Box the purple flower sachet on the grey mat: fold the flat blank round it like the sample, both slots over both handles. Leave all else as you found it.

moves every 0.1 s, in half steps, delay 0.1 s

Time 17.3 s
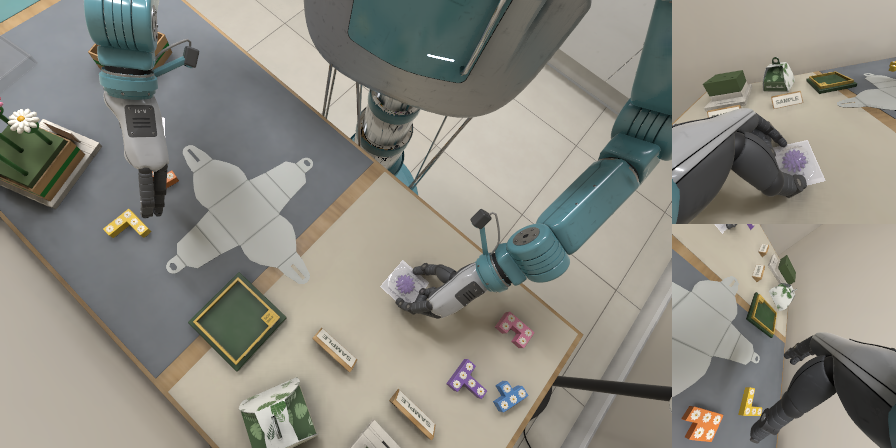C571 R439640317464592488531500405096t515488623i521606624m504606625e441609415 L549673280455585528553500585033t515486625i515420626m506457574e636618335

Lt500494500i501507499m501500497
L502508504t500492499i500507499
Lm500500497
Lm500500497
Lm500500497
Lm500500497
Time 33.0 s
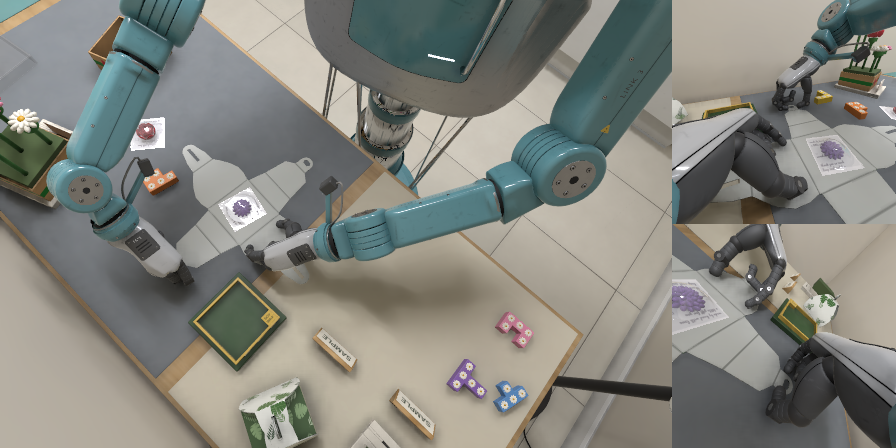C571 R442678291500600499567499426013t517527606i517565607m506544569e451604366 L482673303457576548575500567037t516489624i516418625m506456574e588615314

Rm500500497 Li499500500
R501508502499500498500
R501508502496500495500
R499506503495500494500m500500497
R499506503495500494500 Lt497498501
R501506502496500495500
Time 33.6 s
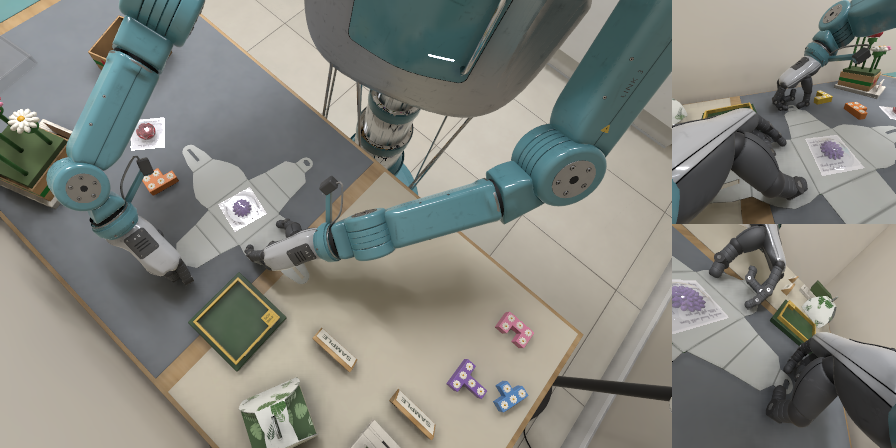C571 R442678291503600496567495426013t517527606i517566608m506544565e451604366 L482673303457576548575500566037t516489624i515418626m506456574e588615314

R501508502497500497500m500501498
hold
hold
Lt497501499
R500506500498500496500 Lt499498500i501504500
R502504499495502494500 Lt500494499i501508499m500500497
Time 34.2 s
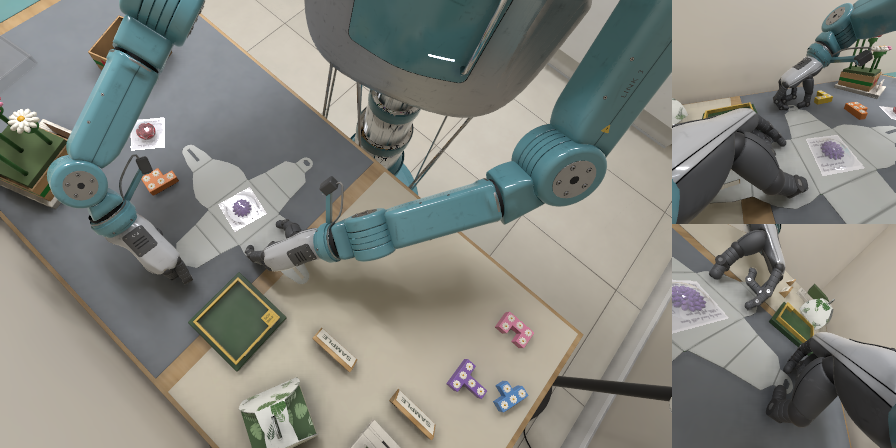C571 R442678291505600494567493426013t517528606i517566608m506545563e451605367 L482673303457576548575500567037t516489625i515418625m506456574e588615314

R502504499493502494500
R501504502493500494500 Li500503500m500500497
Lt498498500i499499501m500500497
R502506499 L501510502t498500500i499497501m500500497
Lt498501500
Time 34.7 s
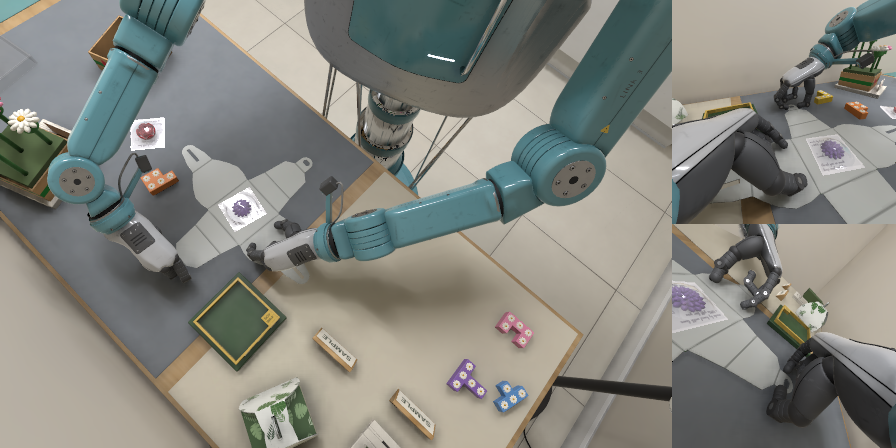C571 R442677291508599490566487426013t516528605i517566609m506545563e451605368 L482673303456576548574501567030t517485624i516424625m506456570e588615314

Lt498502500i500496500m500500501
Li500495500
Rt501503500i502491495 Lm500500502
R502506499502500499500 Li499496500m500500502
R502506499507500506500 Lt498503500m500500502
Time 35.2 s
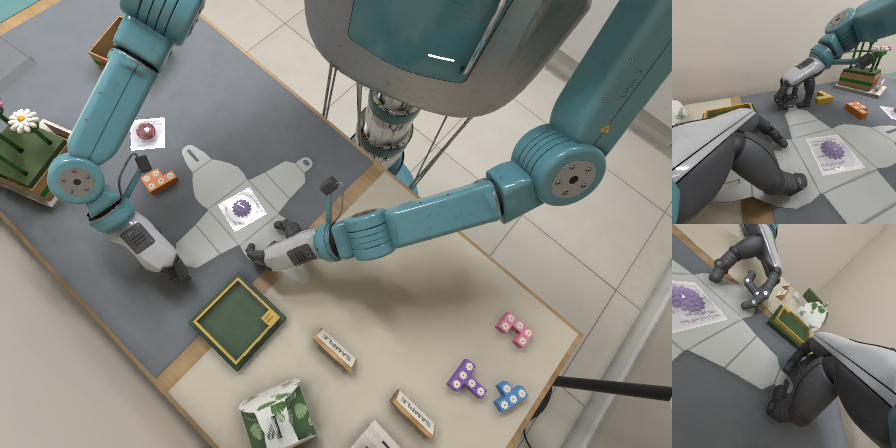C571 R442677291508599491566488426013t517528605i518566609m506545563e451605367 L482673303456576548575501567031t517485624i516422625m506456571e588615314

R504506498511500510500 Lm500500502
R504506498513500510500
R503506501512500508500
R503504501510500507500 Lm500500501
R501504502507500506500
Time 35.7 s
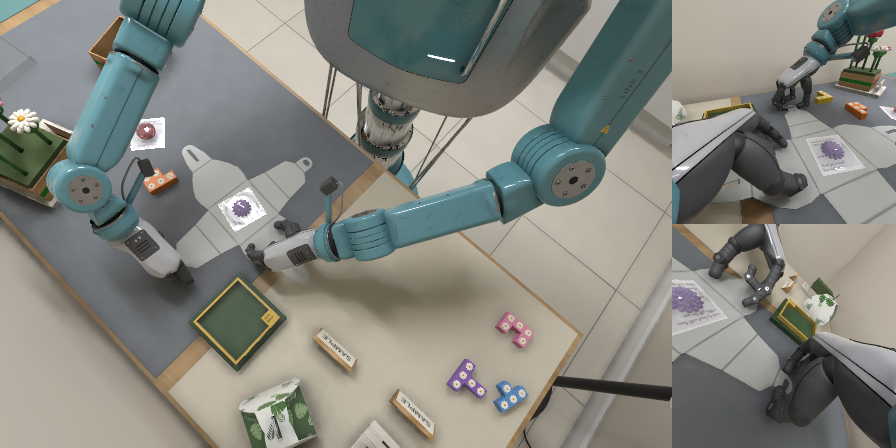C571 R442678290499600501566501425013t517527607i518565607m506545563e451604366 L482673303456576548575501567032t517486624i516422625m506456573e588615314

hold
R501506502
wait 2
R501504502
R501502502
R499500503498498496500
R499498503496498495500
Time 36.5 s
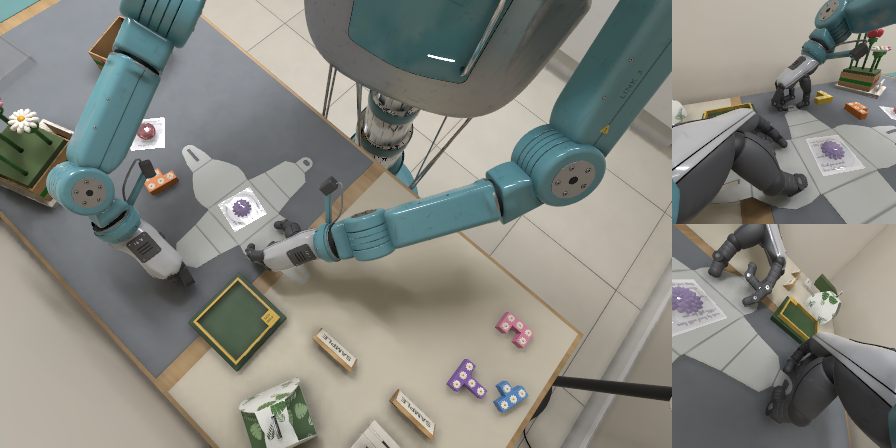C571 R442678291499600501566502425013t517527607i518565607m506545563e451604366 L482673303456576548575501567032t517486624i516422625m506456573e588615314

R501496502
R501496502t500505498 L503510501
hold
hold
hold
R501496502494500505500
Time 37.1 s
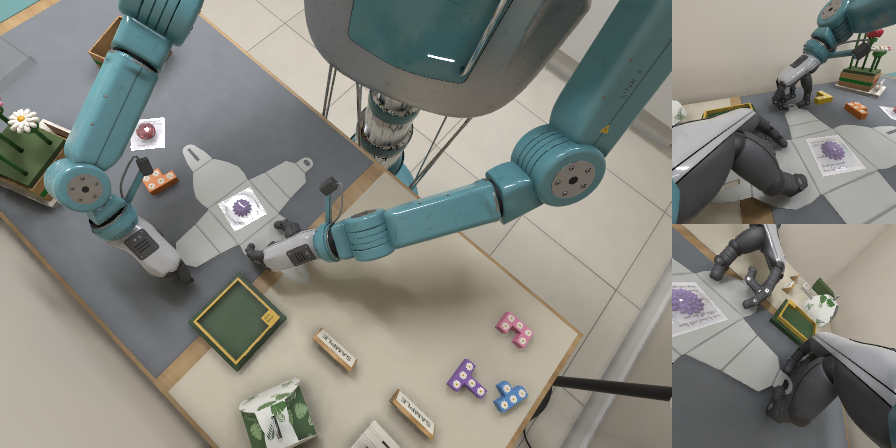C571 R442677291500600500567500425013t517527607i518565607m506545563e451604367 L482673303456576548575501567032t517486624i516422625m506456573e588615314

R502488504489500514500
R502480505486500517500
R505476506483500521500
R508470508478500525500
R511464510475498527500
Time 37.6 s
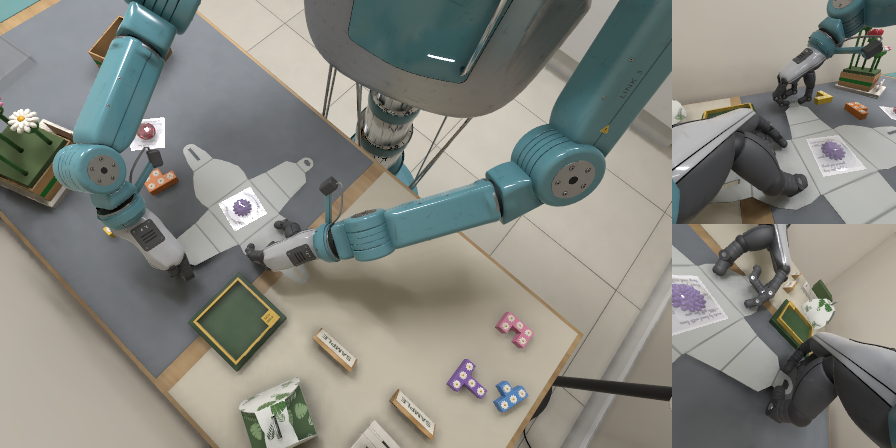C571 R443672291485598488566501425013t517527607i518565607m506545563e448611382 L482673303456576548575501566032t517486624i516422625m506456573e588615314

R511468510477498523500
R510476509481498517500
R510480509485500515500
R510478509485500515500t501507497i501492498
R510478509485500515500t501505498i500497500
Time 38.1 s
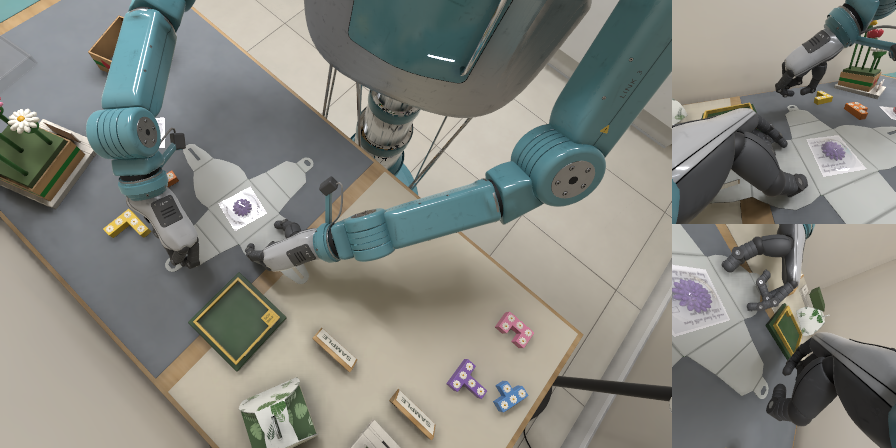C571 R445664293467590471567500425006t517531605i519558604m506545563e447614395 L482673303456576548575501566033t517486624i516421625m506456573e588615314

R513482510486500513500t500499501i499502503m500499512
R510490507492500508500t500501502i500499503
Rt500502502i500498503
Ri500496501
Rt500504500i500495500
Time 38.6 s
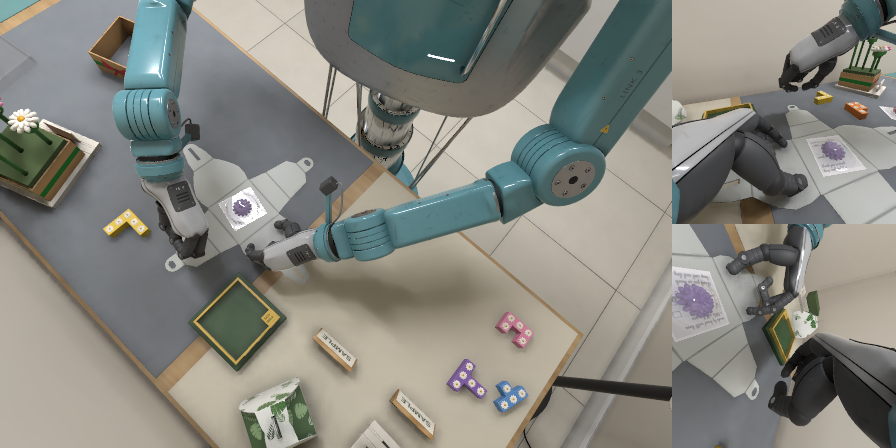C571 R447661295460584464567500426000t518535607i519556608m507544574e448615399 L482673303456576548575501567033t517486624i516421625m506456573e588615314

Rt499500500i500500499
R497504497506500493500t500493501i499510500
R490510493516500482500t499488500i498513499
R486514489522500475500t499487499i498516500
R486514489523500472500i498511500
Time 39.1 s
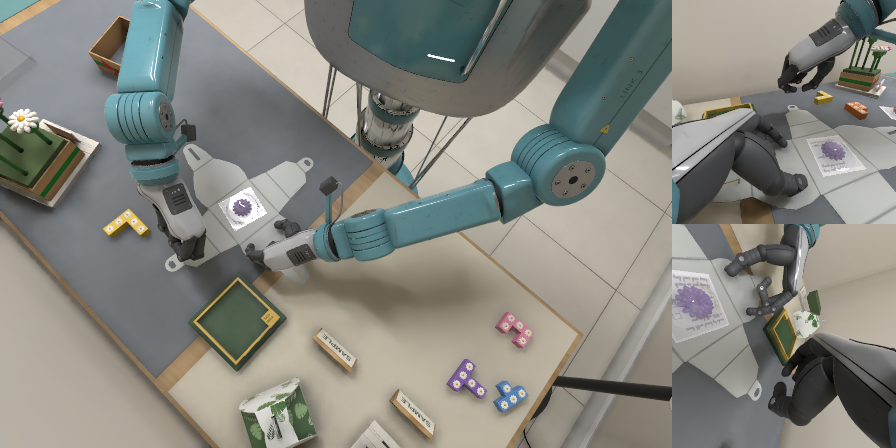C571 R446662294467590471567500425011t517528607i518564607m507544575e446613394 L482673303456576548575501567033t517486624i516421625m506456573e588615314

R488514488523500472500t499494500i499507500
R488514488523500472500
R486516489523502472500
R486520489523502472500
R490526491517500479500
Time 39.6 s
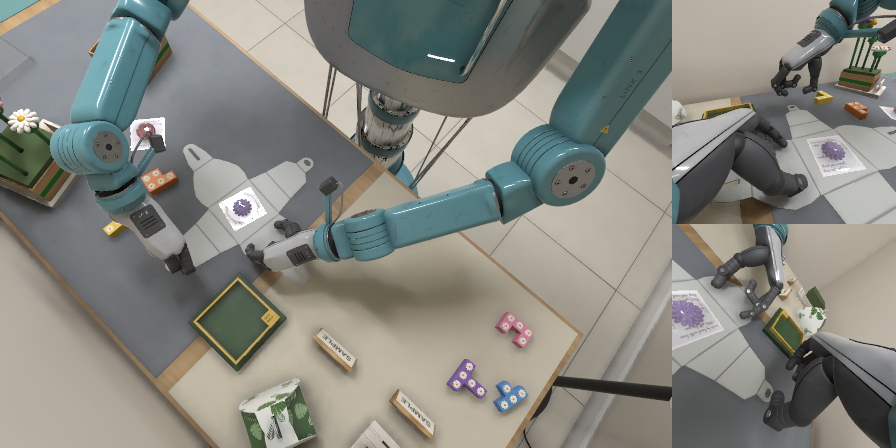C571 R443667292492599491566498425023t516520606i516573607m506544575e446608378 L482673303456576548575501567033t517486624i516421625m506456573e588615314

R493536494511500486500
R497540497508500492500
R499538498
R498526501
R498512501
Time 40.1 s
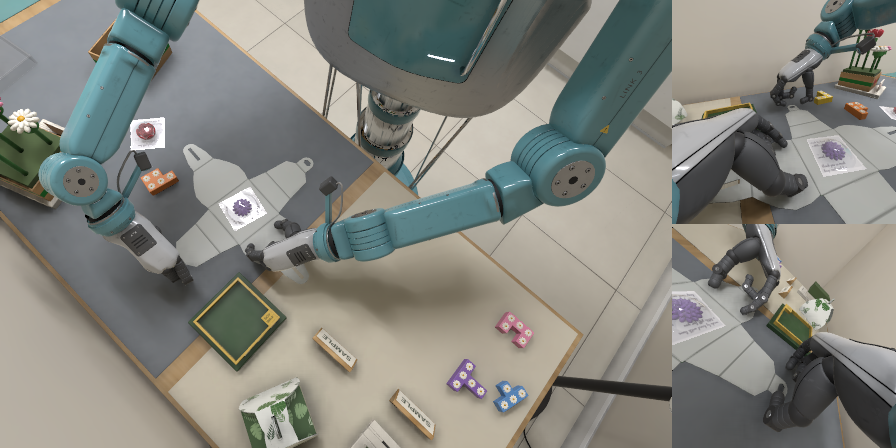C571 R443676291502600499566498425024t516520606i516573607m506544575e450605369 L482673303456576548575501567033t517486624i516422625m506456573e588615314

hold
hold
hold
R500506500
R500512500499500503500
R499512498
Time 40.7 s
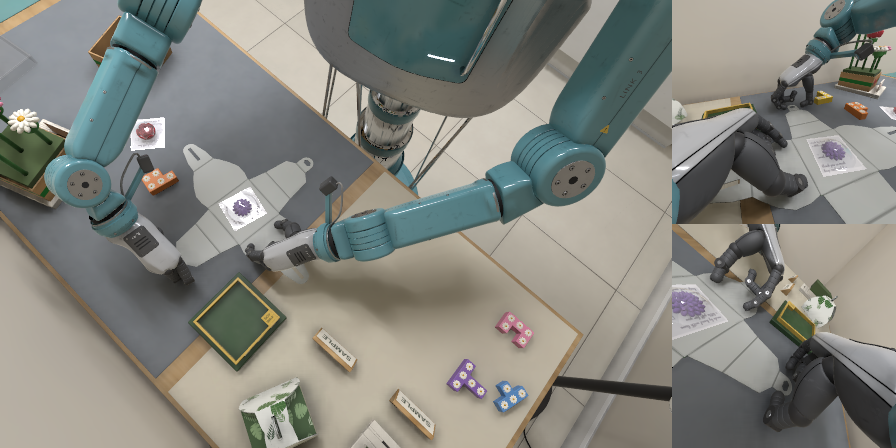C571 R443677291501600499566498425024t516520606i516573607m506544575e450605369 L482673303456576548575501567033t517486624i516421625m506456573e588615314

R497510499500502500500
hold
R500508500500500500500t500501501i500499501
R500506500t500505501i500496501
Ri500496500
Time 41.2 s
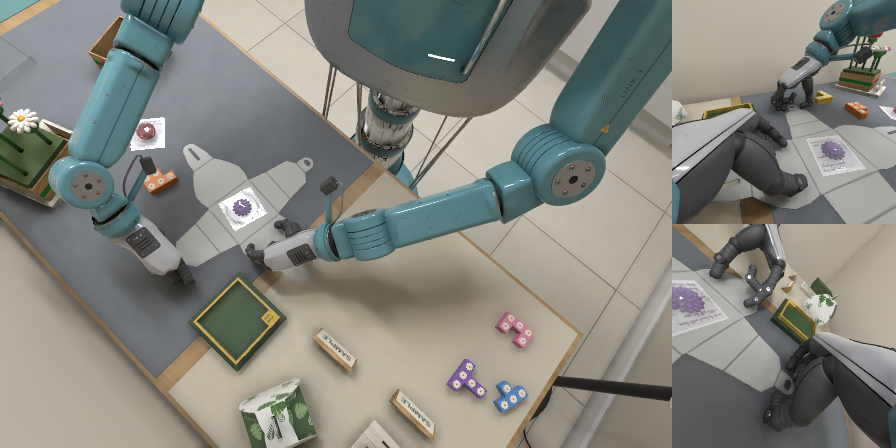C571 R443678291501600498565498424023t517520606i517573607m506544575e451605368 L482673303456576548575501567032t517486624i516421625m506456573e588615314

R499506503i501495500
R499504503t501503500i501495500
Ri501495500
Rt501502500i500495500
R500506500t500503500i500495500
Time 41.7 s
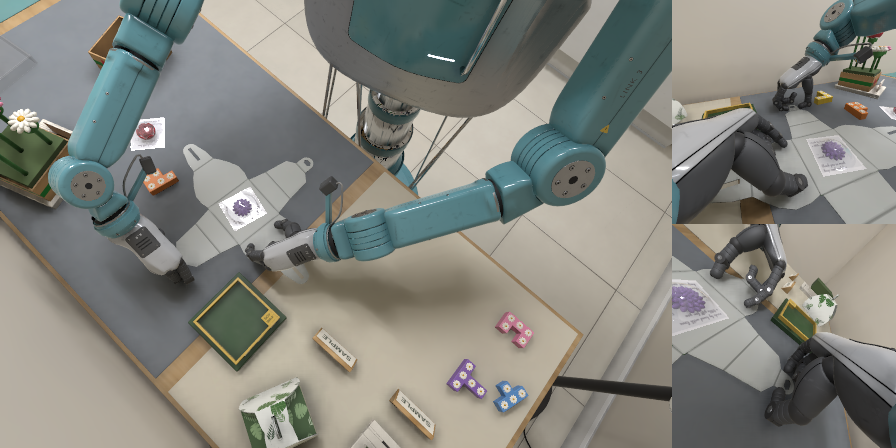C571 R442678291501600498566498424015t517525606i518565608m506544575e450605369 L482673303456576548575501567033t517486624i516421625m506456573e588615314

Rt501504500i500501500
Rt500501500i500499500
Rt500503499i500496499m500500498
Rt500505498i501493497m500500497
R498504501t500506498i501492497m500500497
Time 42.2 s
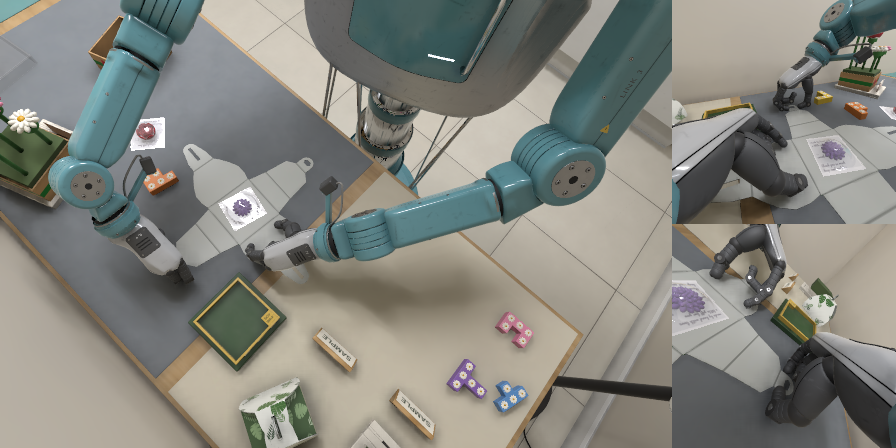C571 R442678291501600498566498425013t517527606i517565608m507544573e450605368 L482673303456576548575501567033t517486624i516421625m506456573e588615314

Rm500500497
Rm500500497
Rm500500497
hold
Rm500500497
R498500501498500501500
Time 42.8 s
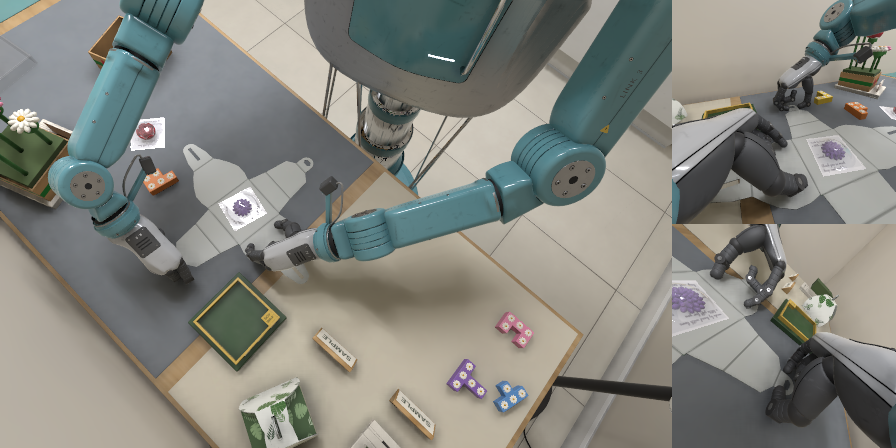C571 R442678291501600498566498425013t517527607i517565608m507544568e450605368 L482673303456576548575501567033t517486624i516421625m506456573e588615314

R500490500497500503500
R501480502494500507500m500500497
R502470504490500511500
R506462508487500515500
R512456512484500518500m500501498
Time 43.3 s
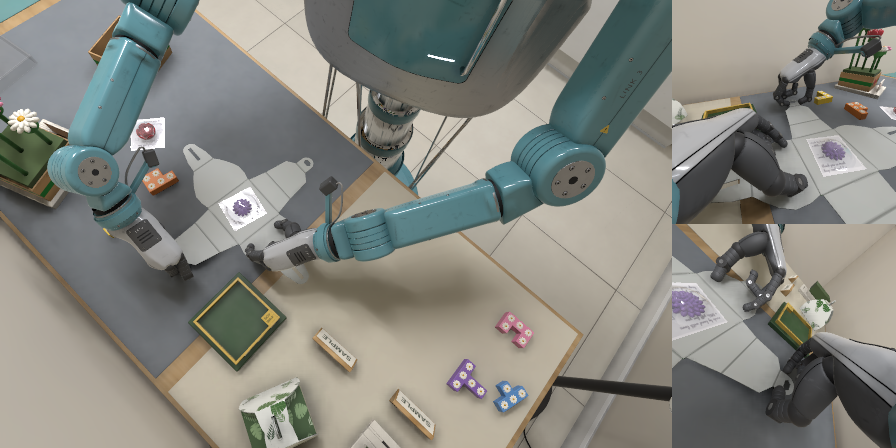C571 R443671292492599491566498425013t517527607i517565608m507544564e447609379 L482673303456576548575501567033t517486624i516421625m506456573e588615314

R519452518481500522500
R526450524478500525500
R533452529476500526500
R540456535475500527500
R546464539475500527500
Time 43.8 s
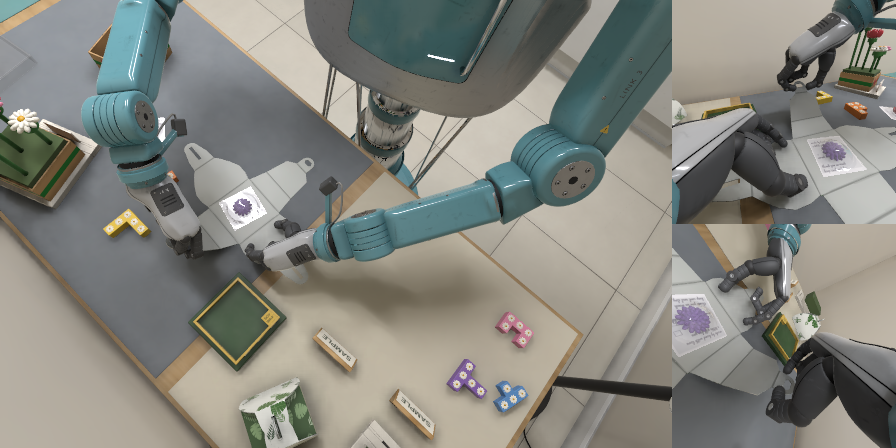C571 R449658298470591471566498425013t517527607i517565608m507545563e444613399 L482673303456576548575501566033t517486624i516421625m506456573e588615314

R549472542475500528500
R552482543475500528500
R553492544474500529500
R553504546474500529500
R553512544474500531500
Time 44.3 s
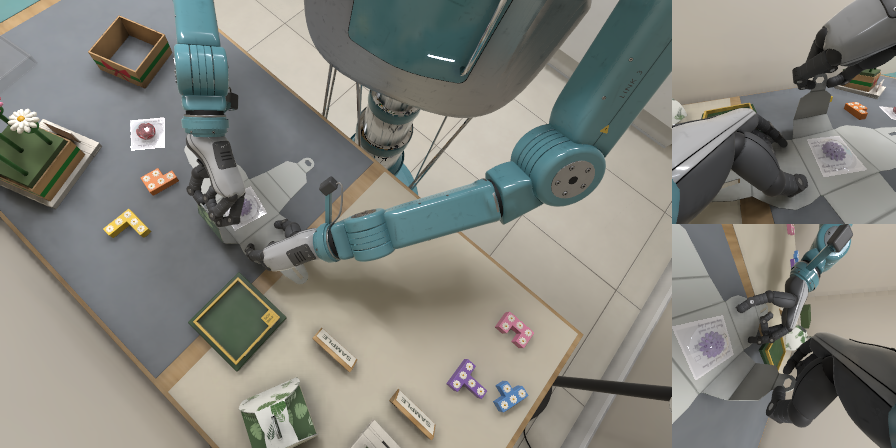C571 R462653309448571452567498426013t517527607i517565608m507545563e455619419 L482673303456576548575501566033t517486624i516421625m506456573e588615314

R546520539475500528500
R539526533478500525500
R531526526483500521500
R522522519488502516500i501493497
R514514511493502510500t501502499i501497499
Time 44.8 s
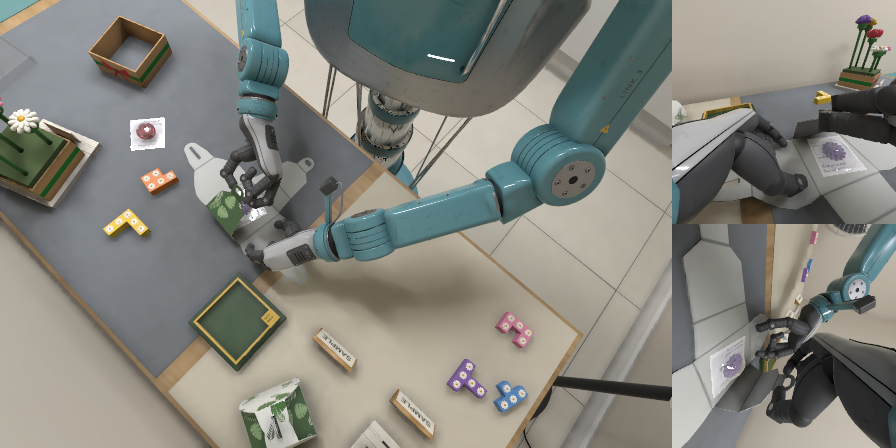C571 R471657317436548441567498426013t516527607i517565608m507545563e477623433 L482673303456576548575501567033t517486624i516421625m506456573e588615314

R507506506t500499500i500501500
R503498503
R503498503t499498500i499502500
R510494509505500496500t499495500i499506500m500499504
R518490516510500489500t500494501i499508500m500499506
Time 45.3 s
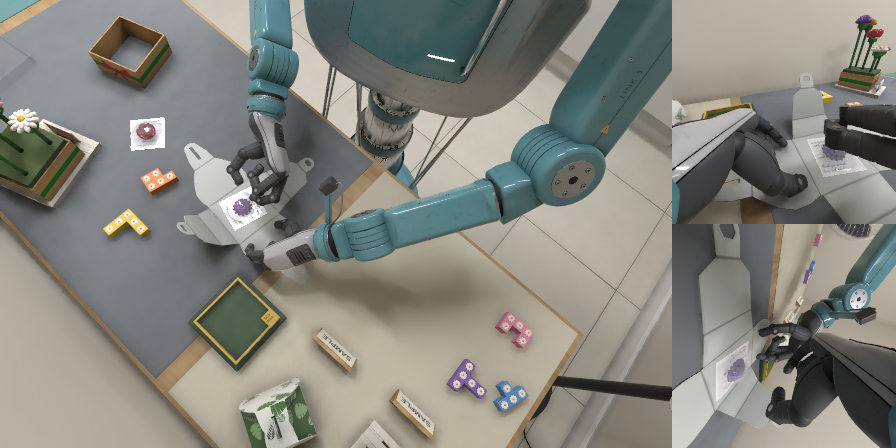C571 R474657319435548441567499426017t516524607i517567608m507545563e480623435 L482673303456576548575501567033t517486624i516421625m506456573e588615314

R522490519515500480500t500496500m500500506
R521492517522500475500t501498499m500500506
R517494514525500472500t500500499m500500505
R517498514526500471500t500500499m500499504
R517498514526500471500m500499503
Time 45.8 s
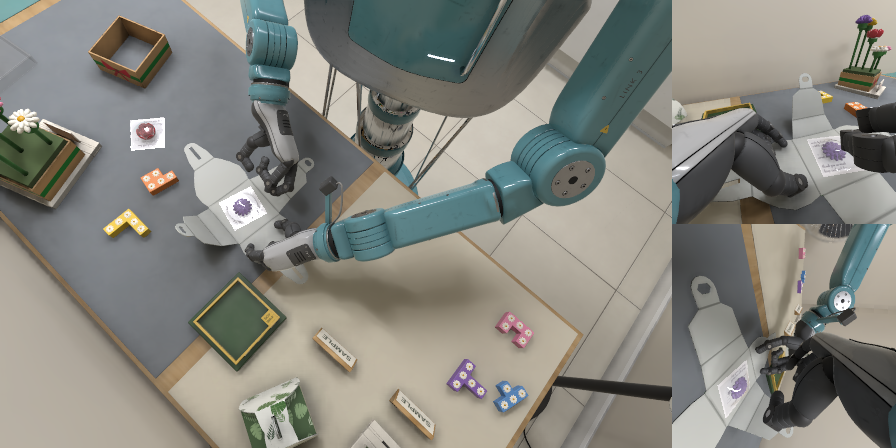C571 R479656324449572453566498425023t516520607i516574608m507544573e470622433 L482673303456576548575501567033t517486624i516421625m506456573e588615314

R517496514526498471500e471498480
R517498514526500469500e475498478
R517498514526500469500e475498478
R518502516525500472500
R522506519525500472500
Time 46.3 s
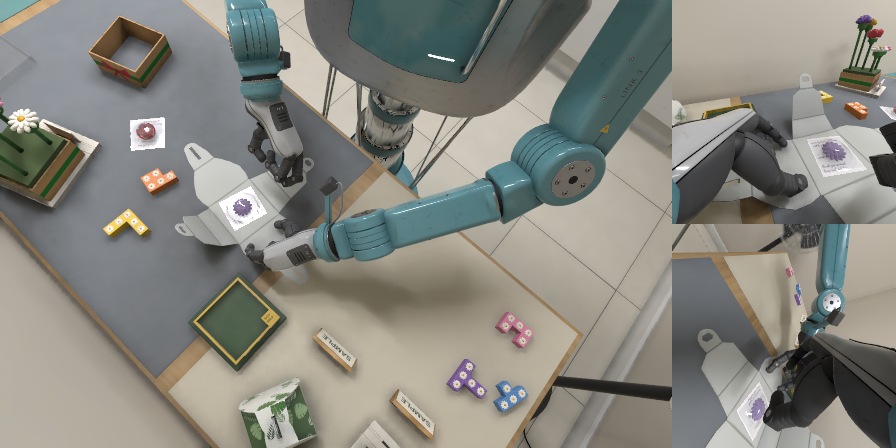C571 R485656329471592472566498425023t516520606i516574608m507543574e464621427 L482673303456576548575501567033t517486624i516421625m506456573e588615314

R528516525526500471500
R535524530526500471500
R542534536525500473500
R548544538524500474500
R538550531518500481500
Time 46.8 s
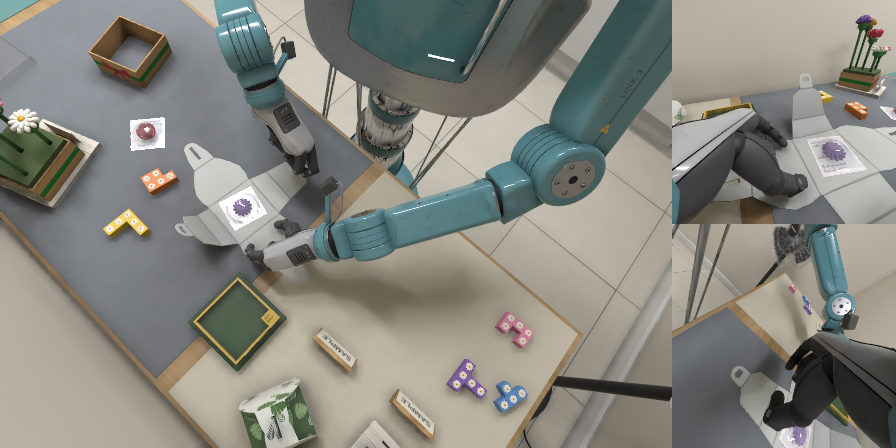C571 R497664339496600495566499425023t516520606i516574608m507543574e464621427 L482673303456576548575501567033t517486624i516421625m506456573e588615314

R521550517509500490500
R510546507
R503542503502500499500
R500530500
hold
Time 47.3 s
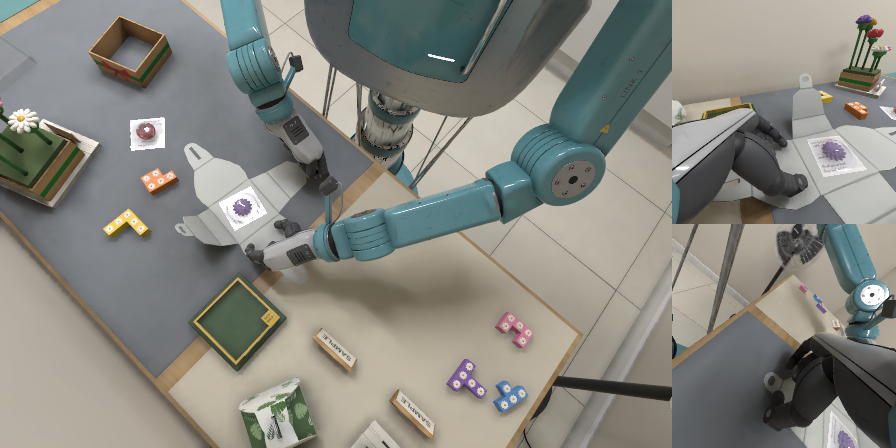C571 R500676341501600500566499425023t516520606i516574608m507543574e466622427 L482673303456576548575501567033t517486624i516421625m506456573e588615314

hold
hold
R498502501
R497510499499502498500
R499516498
R499514498497502499500
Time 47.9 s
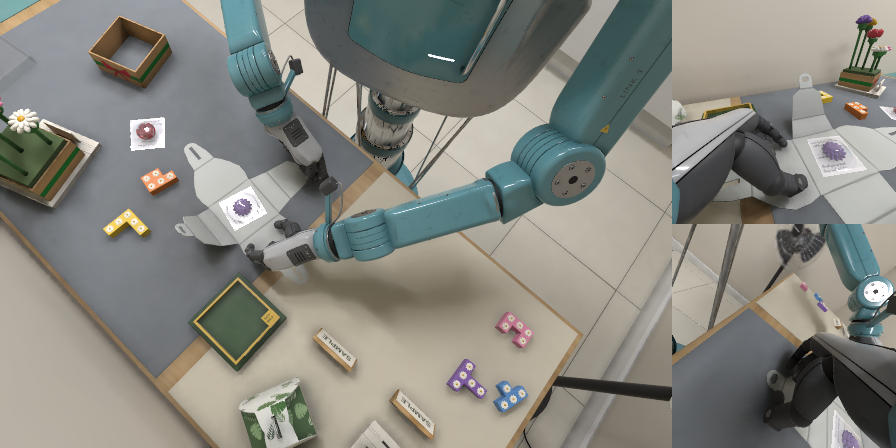C571 R499677341501600499565498424023t516520606i516574608m507543574e466622427 L482673303456576548575501567033t517486624i516421625m506456573e588615314

R500508500
R498508501500500500500
R500506500t501504500i501496500
R500504500i501495500
hold
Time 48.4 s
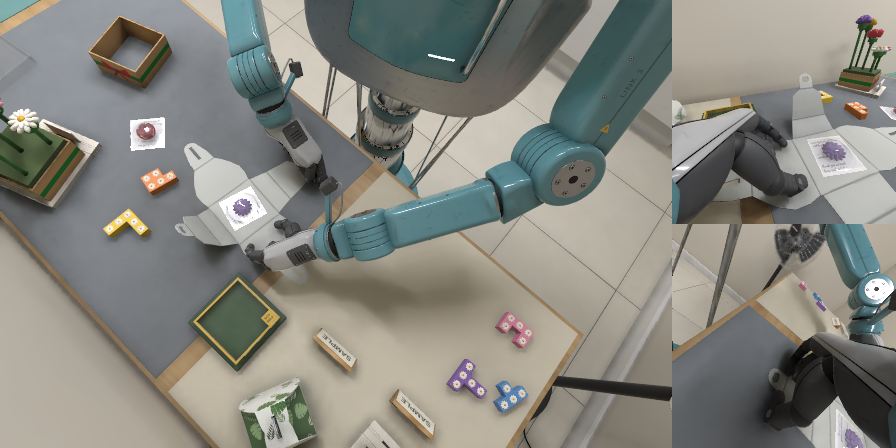C571 R500678341502600498565497424019t516523606i517571607m507543574e467622428 L482673303456576548575501567033t517486624i516421625m506456573e588615314

R498502501t501503501i500495501
Ri500496501
R500504500i500495500
Rt500498500i501495500
R500504500i501495500
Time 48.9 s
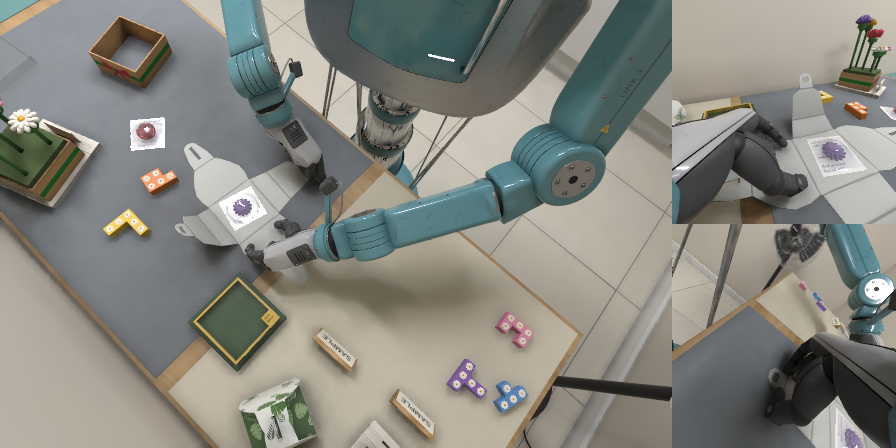C571 R500678341501600498565498424014t517525606i518564608m507543574e466622428 L482673303456576548575501567033t517486624i516421625m506456573e588615314

Rt500499500i500500501
Rt500503500i500498499m500500499
Rt500507499i500496498m500500497
Rt501508498i501494497
Rm500500497
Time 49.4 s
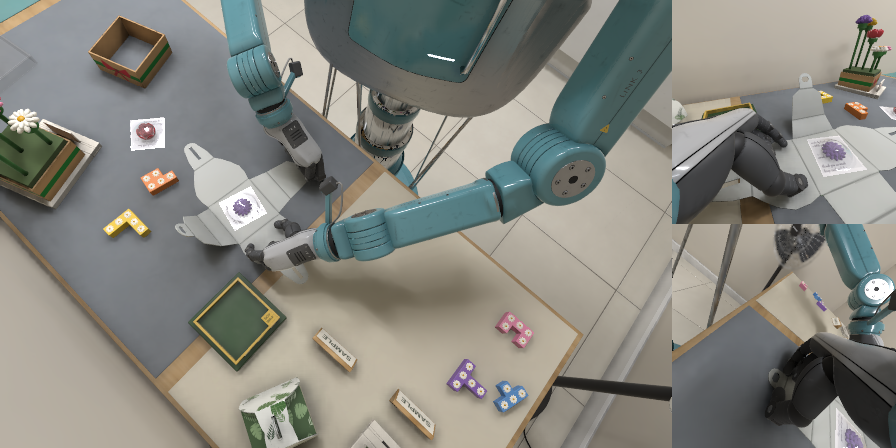C571 R499678341501600498565498424013t517526607i518564608m507543572e466622428 L482673303456576548575501567033t517486624i516421625m506456573e588615314

Rm500500497
Rm500500497
hold
Rm500500497
hold
R500502500501500497500t500506497i501491496m500500497
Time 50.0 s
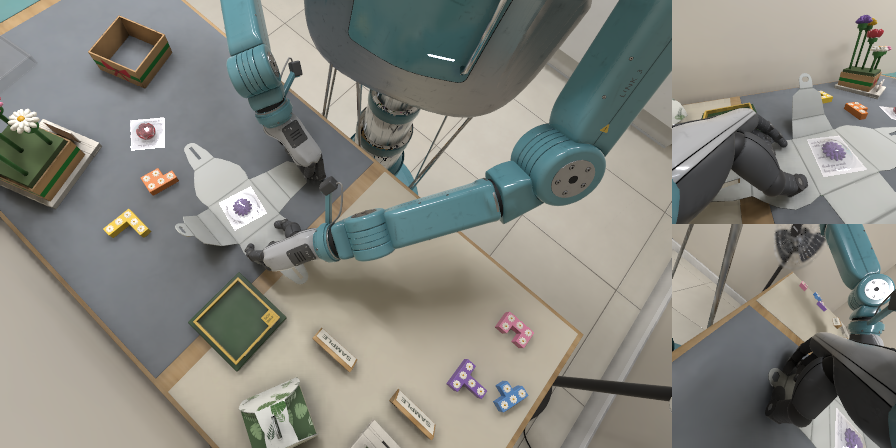C571 R499678341501600498565498424013t517526607i518565608m507543567e466622428 L482673303456576548575501567033t517486624i516421625m506456573e588615314

R500498500505500496500
R499494498506500493500m500501497
R497490499507500490500
R497486497509500490500
R497484497510500489500
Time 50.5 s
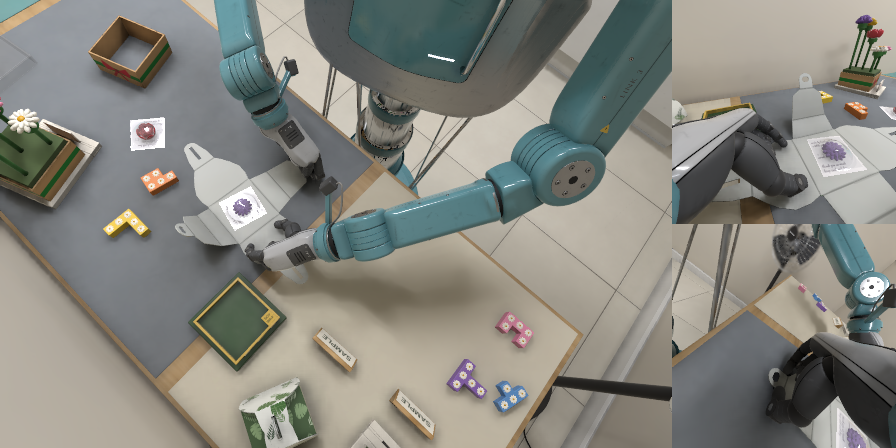C571 R499675342508600504565498424013t517527607i517565609m507544563e464622426 L482673303456576548575501567033t517486624i516421625m506456573e588615314

R496482495510500489500
R496482495510500487500
R493480494511500486500
R493480494511500486500
R492478492511502486500
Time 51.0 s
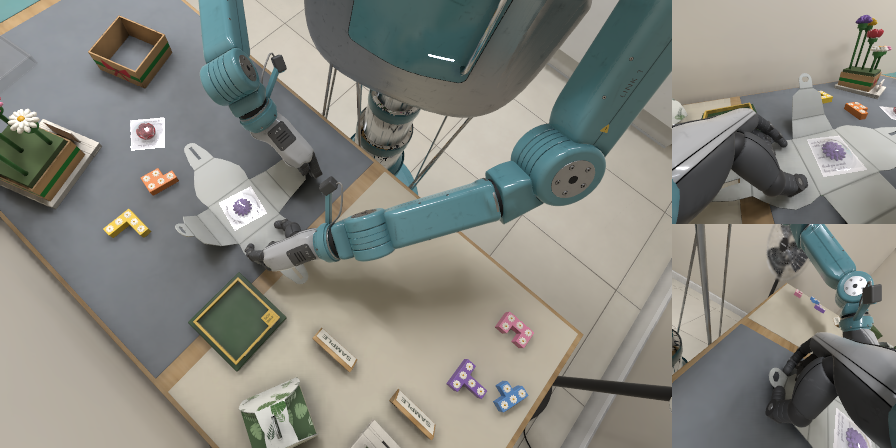C571 R499670341520597514565497424013t517527607i517565609m507544563e460621421 L482673303456576548575501567033t517486624i516421625m506456573e588615314

R490478491513502485500
R489476490513500485500
R488476488513500485500
R485476487513500485500
R483476486511500486500
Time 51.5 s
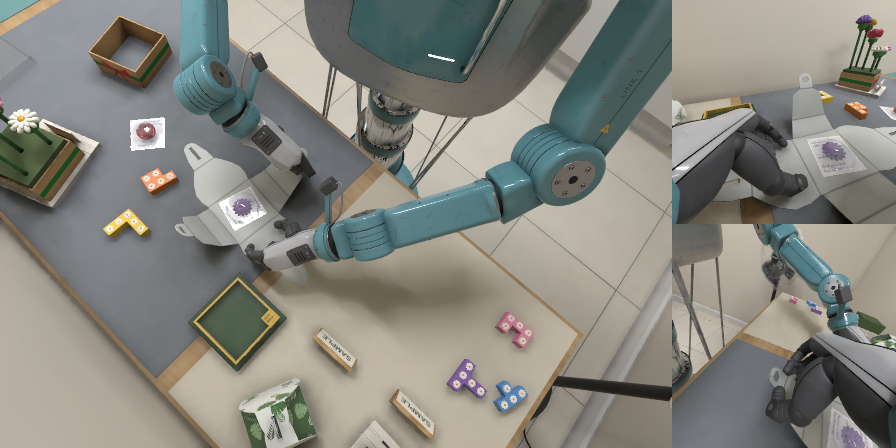C571 R496663339533591525565498424013t517527607i517565609m507544563e457621414 L482673303456576548575501567033t518486624i516421625m506456573e588615314

R481476482511500486500
R478476481511500486500
R475476478511500486500
R473478475511502486500
R469480470512502488500
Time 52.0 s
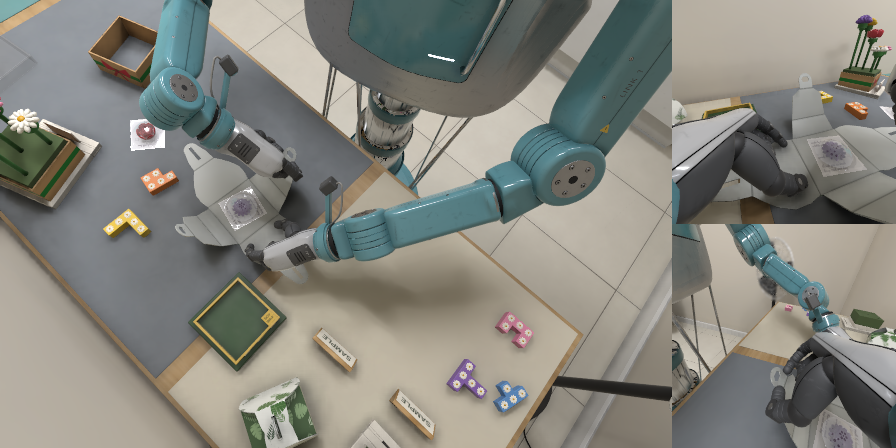C571 R491656334544583534564498423013t517527607i517565609m507544563e453619405 L482673303456576548575501567033t518486624i516421625m506456573e588615314

R466484469510500489500
R464488468509500490500
R461494467508500492500m500501499
R462498464506500493500
R463504466505500496500
